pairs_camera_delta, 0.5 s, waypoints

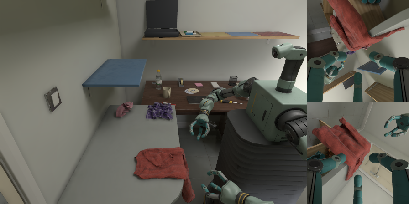R 275 210 1090, -37 79 -49, -23 -59 -77, 54, tips 0 -35 147, 30 17 146, -31 18 146. L 255 366 808, -52 -5 85, -80 38 -47, 53, tips 0 35 146, 29 -17 147, -30 -17 147. Base. Camera 1543, -2 -88 -48

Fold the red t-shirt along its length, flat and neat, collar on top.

R: position x=-94 y=-25 z=-60 rotation rx=+30.2 ry=-7.4 rz=+4.3 grip=-1 thumb thumb_x=+0 thumb_y=+0 thumb_z=+0 index index_x=+1 index_y=+0 index_z=+0 middle middle_x=+0 middle_y=+0 middle_z=+0 | L: position x=-89 y=-60 z=+2 rotation rx=-7.7 ry=-8.2 rz=-30.9 grip=+1 thumb thumb_x=+0 thumb_y=+0 thumb_z=+0 index index_x=+0 index_y=+0 index_z=+0 middle middle_x=+0 middle_y=+0 middle_z=+0 | base forward=+0 left=+0 turn_left=+0.0
